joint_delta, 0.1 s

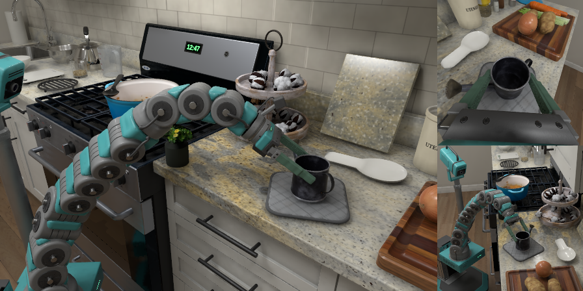R joints -29 10 13 4 -40 25 -170, 770 -81 997, 79 -22 -57, -27 -96 0, 79. Torso joints 207. Camera 527 -762 1405, 4 89 -45, 100 -5 0

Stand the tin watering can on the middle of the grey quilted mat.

R503496500508495495511494 T499
